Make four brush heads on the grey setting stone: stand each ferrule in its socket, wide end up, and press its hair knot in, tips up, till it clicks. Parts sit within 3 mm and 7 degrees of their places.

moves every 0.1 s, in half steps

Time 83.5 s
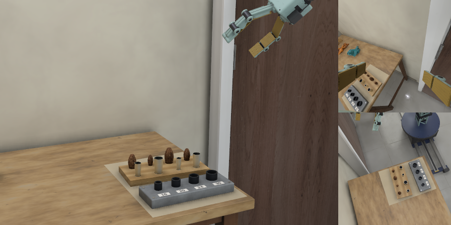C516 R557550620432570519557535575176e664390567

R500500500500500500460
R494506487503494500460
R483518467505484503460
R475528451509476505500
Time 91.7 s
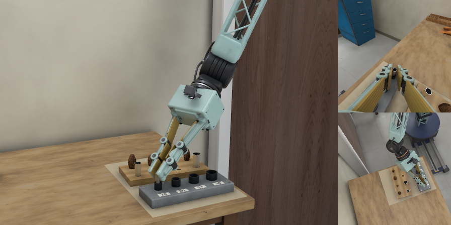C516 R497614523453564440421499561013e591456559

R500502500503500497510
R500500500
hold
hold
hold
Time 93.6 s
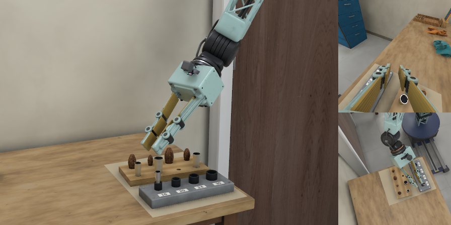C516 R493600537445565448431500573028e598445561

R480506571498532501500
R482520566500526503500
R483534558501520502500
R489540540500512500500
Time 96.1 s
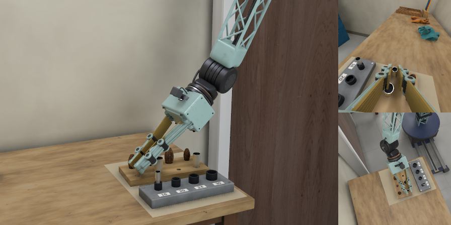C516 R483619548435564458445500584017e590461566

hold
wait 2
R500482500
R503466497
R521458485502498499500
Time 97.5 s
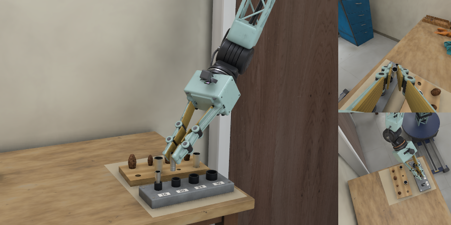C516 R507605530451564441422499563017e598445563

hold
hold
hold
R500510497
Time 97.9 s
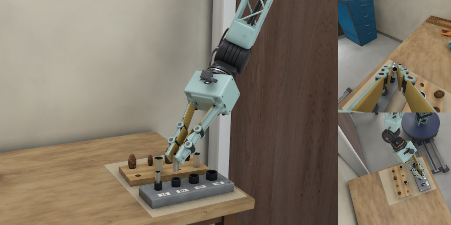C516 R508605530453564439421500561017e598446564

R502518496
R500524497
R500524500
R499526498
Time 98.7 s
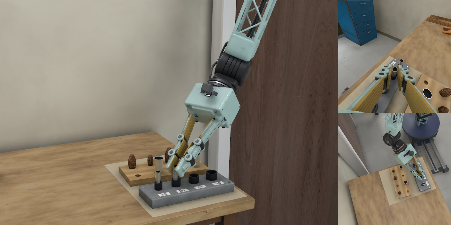C516 R508614529453563438421500561017e594453565

hold
hold
R499510498
R500502500503502497510
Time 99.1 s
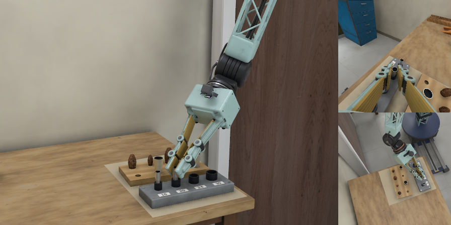C516 R508614529453563438421500561017e594454565

hold
R500500500502500499500
hold
R500498500
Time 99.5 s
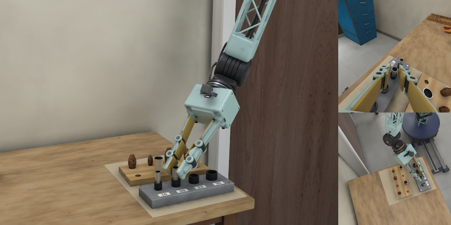C516 R508614529453564439421500561027e594453565

hold
hold
R501484502
R505472509
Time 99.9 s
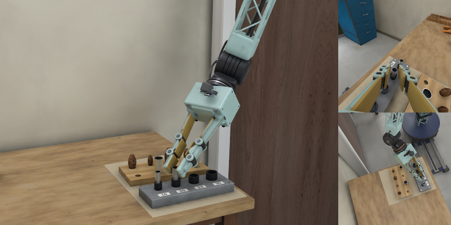C516 R508612529453564439421500561027e595452564

R517470530500504500500
R529480554502508499503
R540488574502514499500
R545494583500520497505
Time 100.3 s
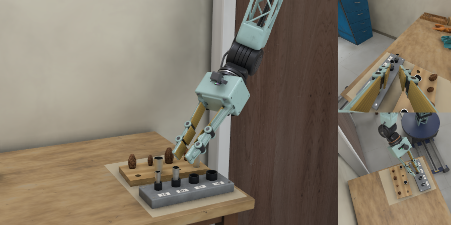C516 R515608542448565444427499568032e601445570

R548500587500524497500
R547502586502524499500
R546500584502522499500
R542502579502520496500
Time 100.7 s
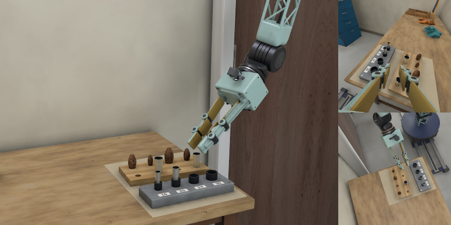C516 R524608559440565453438500579032e609441581

R532502561502516496500
R522502539503512497500
R511502520
hold
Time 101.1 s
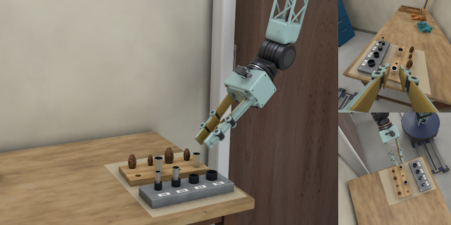C516 R530608569437566459446500584032e613439586

hold
hold
R493510495
R485524491
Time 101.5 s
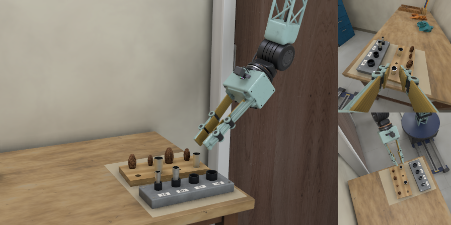C516 R529610568437566460446500584032e612440586

R477538485
R478542482
R480534485
R486524493
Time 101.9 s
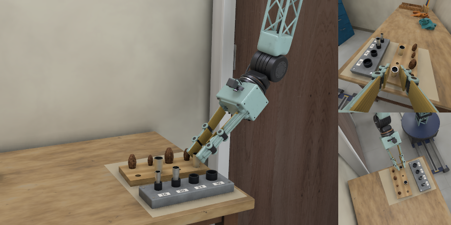C516 R524618565437566459445500584032e606447584

R493512495
hold
hold
R501500502500500500468
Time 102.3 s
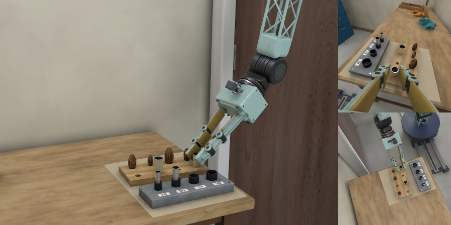C516 R524619565437566460446500584032e605449584

R500500500
hold
hold
hold
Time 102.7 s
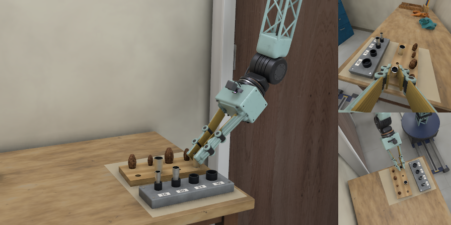C516 R524619565437566459446500584020e605449584

hold
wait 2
R500482500
R499466496
R498458476499496498500
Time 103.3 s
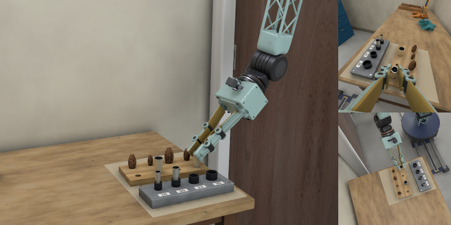C516 R524615564437566459446500584020e607446583

R492464452499492498500
R488470432500482500500
R488474422500472500500
R488482416500466500500
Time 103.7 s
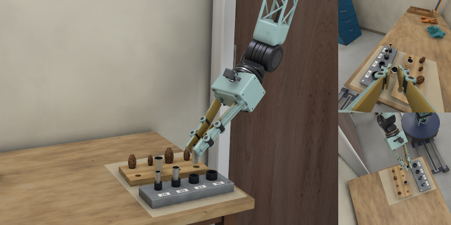C516 R522608551443567452436499577020e606440574

R490484418497466500500
R491488435497474500500
R494490455497482500500
R497496477497490503500
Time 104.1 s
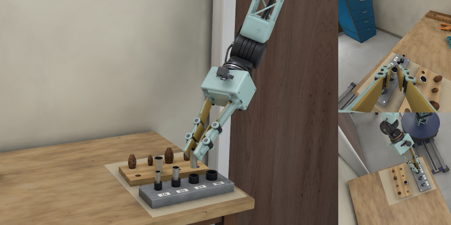C516 R520605536454567442422500562020e603440567

hold
R501500502
hold
hold
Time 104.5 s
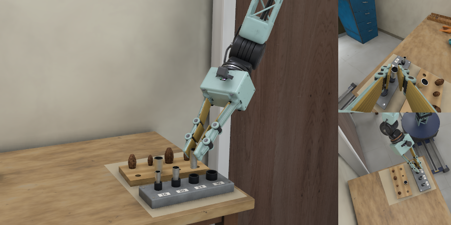C516 R520605535454566441421500561020e603441568

hold
R500510497
R502518493
R501524494
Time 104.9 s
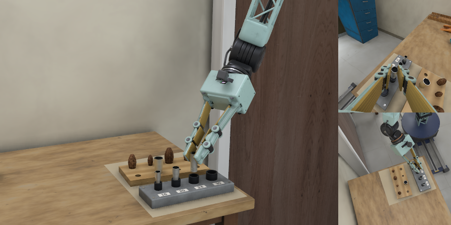C516 R520607534454566441421500561020e602442568

R500524497
R500526500
R500528500
R500528500
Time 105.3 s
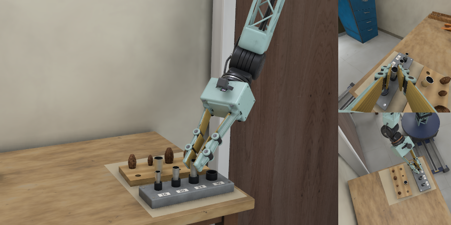C516 R520612534454566440421500561020e599447569

R499530498
R499526498
hold
hold
R499510498
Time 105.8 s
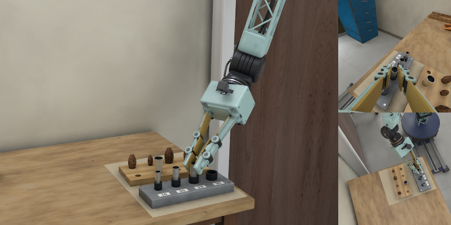C516 R520614534454565440421500561020e598449569

R500502500503500497510
R500500500
hold
hold
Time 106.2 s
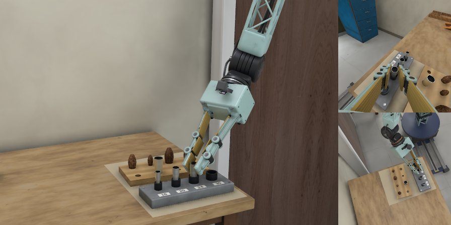C516 R520614534454566440421500561030e599448569

hold
hold
hold
hold
R500478500
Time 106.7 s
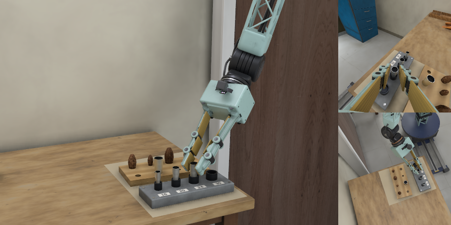C516 R520614534454566441421500561030e599448569

R498454501
R497428505
R490418513500502500503
R480420526500510500500
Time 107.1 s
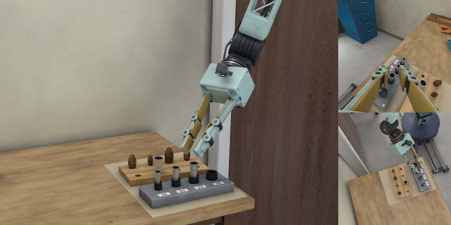C516 R519600536454566441421500562032e605437567

R469436541498518501503
R459464554498526501500
R456488562498530501500
R454512561497532503500
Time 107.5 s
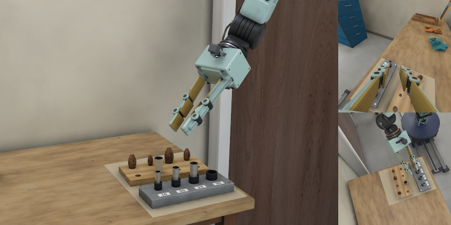C516 R510590547444566450433500575035e610431567

R459534557498532504500
R469560544500522503500
R480576529501510502503
R487570516
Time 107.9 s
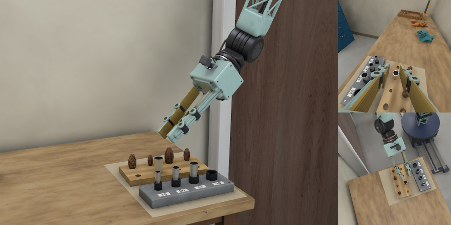C516 R503602557437565458445501584035e605441572

R497548505
R501524502
R500510500
hold
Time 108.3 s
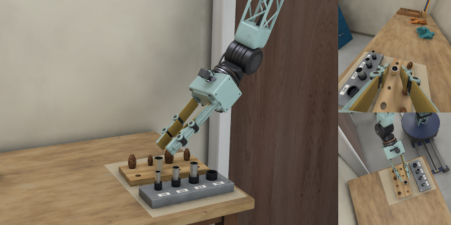C516 R503608557436564458446500584038e602446573

hold
hold
hold
R495512497
R486524493
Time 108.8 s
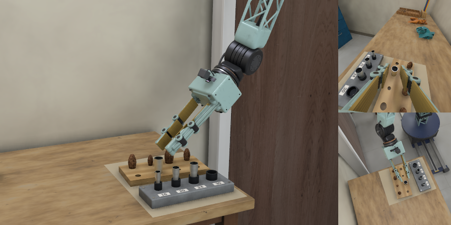C516 R503609557436565459446500584038e601447573

R478536489
R476536486
R481534487501500502500
R486522493
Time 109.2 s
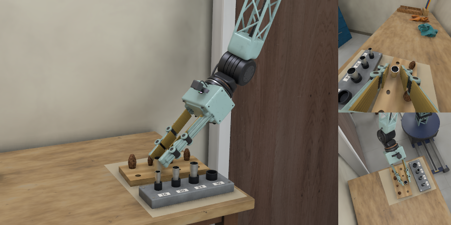C516 R498617554436565458445500584038e596454572

R493510498
hold
hold
R500500500500500500462
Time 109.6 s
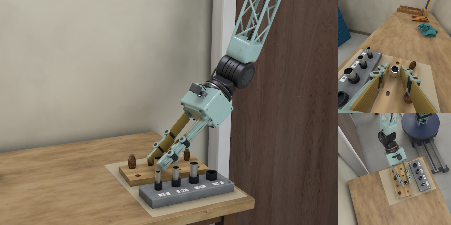C516 R497618554436565459446500584038e595455571

hold
hold
hold
hold
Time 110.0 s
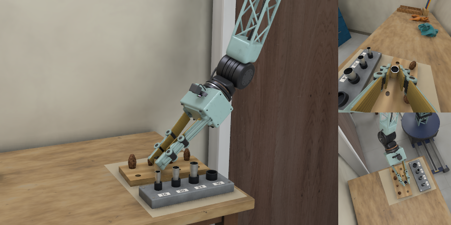C516 R497618554436565459445500584024e595456571

hold
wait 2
R503480500
R509462498
R532458489502496499500
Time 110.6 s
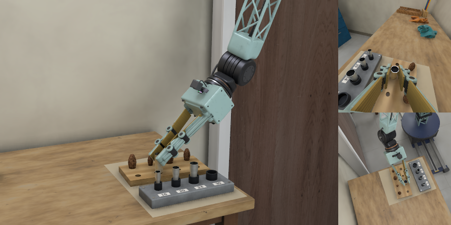C516 R498614554436564459446500584024e597452571

R555464478500488500500
R580470468499478498500
R594478464497470497500
R600482462497466497500
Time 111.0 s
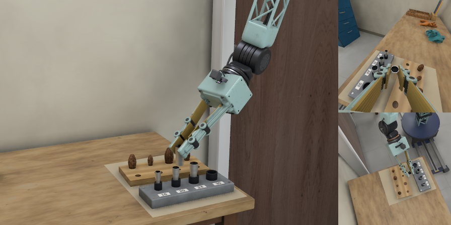C516 R514607548441565452436498577024e603442571

R594484464496466498500
R577488471496470498500
R552494481497478497500
R527498488497486497500
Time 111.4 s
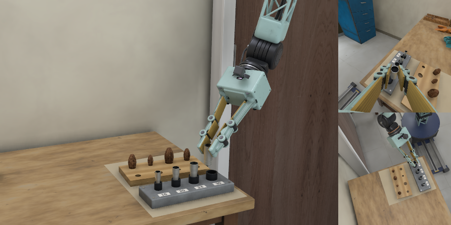C516 R530605542450565442423498564024e608438574

hold
hold
hold
R500508497
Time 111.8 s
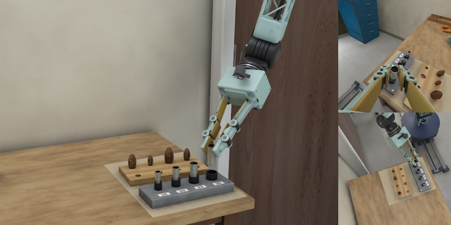C516 R532604541453565439421500561024e608439575

R502518496
R502524496
R500526497
R500528497
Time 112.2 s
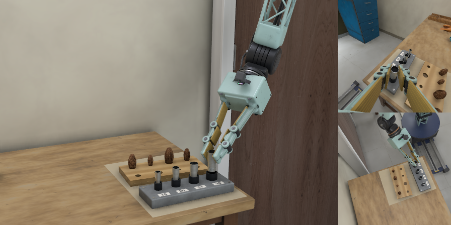C516 R532609540453564439421500561024e605443576

R499528498
R500528500
R500530500
R499526498
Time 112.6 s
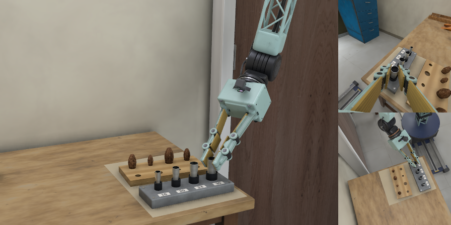C516 R532613540453564439421500561024e603447577

hold
hold
R499510498
R500502500503500497511
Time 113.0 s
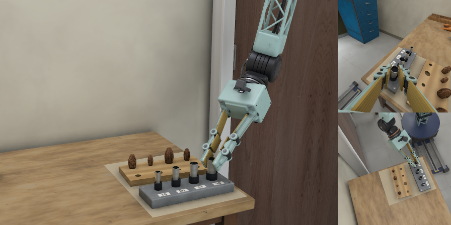C516 R532613540453563439421500561024e603447577

R500500500
hold
hold
R500500500502500499500
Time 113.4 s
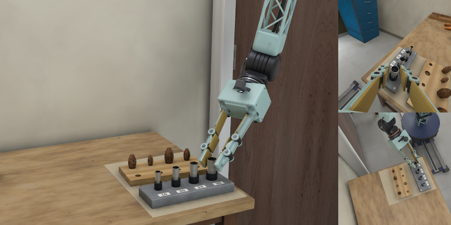C516 R532613540453564439421500561035e603446577

hold
hold
R500476500
R498448501
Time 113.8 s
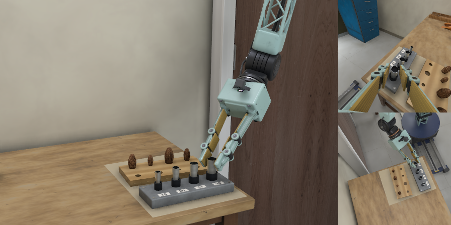C516 R532612540453565440421500561035e604445576

R496422508
R487410519500502500500
R476412537500510500500
R465426555499518498497
